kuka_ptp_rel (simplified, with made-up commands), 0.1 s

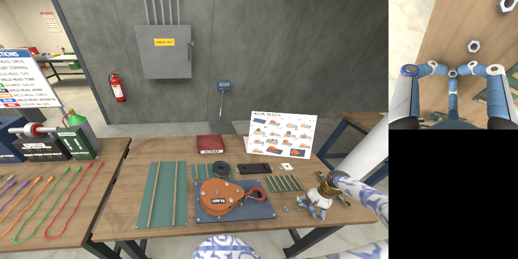R joints 89 64 54 88 -58 59 -22, 361 -431 -9, 1 0 -100, 100 6 1, 22, tips 0 -20 133, 16 9 132, -17 9 133. Torso joints 576. Base. Camera 27 150 743, 80 0 -60, -1 -100 0

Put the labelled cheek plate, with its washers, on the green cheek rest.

GRIP(26.4)
